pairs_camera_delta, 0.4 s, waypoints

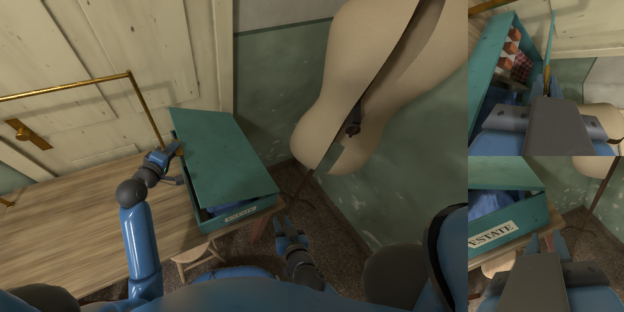R 170 236 667, -8 -37 92, 99 -8 6, 30. L -211 -31 653, 26 -58 78, 38 -68 -63, 15. Base. Head -6 53. Camera 751, 0 -61 -79

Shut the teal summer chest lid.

L: position x=-10 y=+19 z=+19 rotation rx=+1.8 ry=+3.8 rz=-2.8 grip=-1 | base forward=+0 left=+0 turn_left=+0.0
